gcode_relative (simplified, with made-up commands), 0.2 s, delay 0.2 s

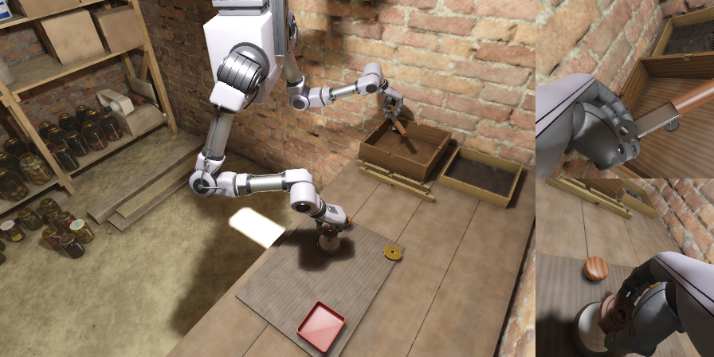R 326 -284 99, 0 0 -100, 87 50 0, 48, tips 15 12 125, 23 74 125, 5 76 126, -12 42 56, -28 39 51. L 506 360 187, 3 -6 -100, -91 -42 -1, 22, tips 15 -28 124, 22 -65 125, 5 -65 124, -12 -43 56, -28 -40 51. Base. Camera 378 -1013 982, -25 70 -66, 96 27 -8

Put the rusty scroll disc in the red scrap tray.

T1 G91 G1 X1.2 Y-16.7 Z0.2 A0.0 B0.0 C0.0 S33.8
T2 G91 G1 X0.0 Y0.0 Z0.0 A0.0 B0.0 C0.0 S7.6
